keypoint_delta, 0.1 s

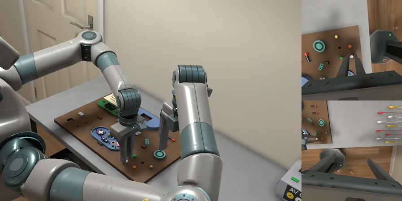R 120 667 746, 0 100 0, 59 0 -81, 128. L -34 903 1009, 0 100 0, -69 0 -72, 20. Base. Camera 945, 3 54 84, 100 -6 0

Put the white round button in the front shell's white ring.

R500500500500500500500500500 L500511500500500500500500500 B500500500
